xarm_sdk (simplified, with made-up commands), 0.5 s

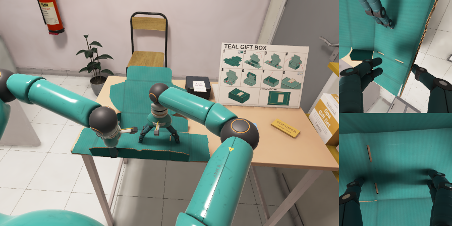R 571 -92 16, 1 1 -100, -14 99 0, 126, tips 0 -76 145, 12 75 146, -12 75 146. L 475 48 76, 44 15 -89, -84 -27 -46, 58, tips 0 40 146, 12 -35 147, -12 -34 146. Base. Camera 6 -220 667, 74 12 -66, 19 -98 4
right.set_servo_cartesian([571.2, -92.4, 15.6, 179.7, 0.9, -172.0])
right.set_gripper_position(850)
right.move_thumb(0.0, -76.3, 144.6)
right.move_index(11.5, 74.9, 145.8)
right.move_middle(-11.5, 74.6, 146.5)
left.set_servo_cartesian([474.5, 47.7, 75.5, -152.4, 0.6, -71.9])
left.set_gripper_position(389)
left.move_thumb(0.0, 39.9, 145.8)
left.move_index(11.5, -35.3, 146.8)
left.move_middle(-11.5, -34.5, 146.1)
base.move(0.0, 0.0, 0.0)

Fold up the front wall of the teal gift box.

right.set_servo_cartesian([571.7, -92.8, -0.2, 180.0, 0.4, -171.9])
right.set_gripper_position(802)
right.move_thumb(0.0, -68.3, 148.6)
right.move_index(11.5, 73.3, 146.6)
right.move_middle(-11.5, 73.6, 146.5)
left.set_servo_cartesian([520.4, 53.5, 61.1, -158.2, 0.2, -72.0])
left.set_gripper_position(272)
left.move_thumb(0.0, 29.6, 144.7)
left.move_index(11.5, -34.8, 146.6)
left.move_middle(-11.5, -34.8, 146.1)
base.move(0.1, -0.1, 0.0)
